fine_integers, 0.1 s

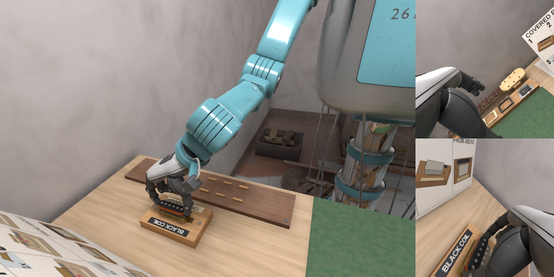R 504 -417 64, 0 0 -100, 2 -100 0, 42, tips 15 7 125, 15 83 125, 7 45 63. L 480 14 419, 0 0 -100, -100 0 0, 96, tips 15 12 123, 21 -106 124, 4 -106 125. Base. Camera 773 -169 414, -77 -42 -48, -45 89 -7
50405,-41722,6394,31383,298,4,4188,1528,693,12462,1456,8269,12513,650,4493,6261,48007,1390,41854,22219,-22204,3,9600,1521,1197,12310,2117,-10569,12423,409,-10624,12528,0,0,0

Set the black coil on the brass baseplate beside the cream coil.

50329,-41939,6294,31316,298,93,2674,1519,1761,12439,1539,7254,12437,651,4496,6252,48007,1396,41857,22221,-22203,3,9600,1521,1197,12310,2117,-10569,12423,409,-10624,12528,-6,15,-1
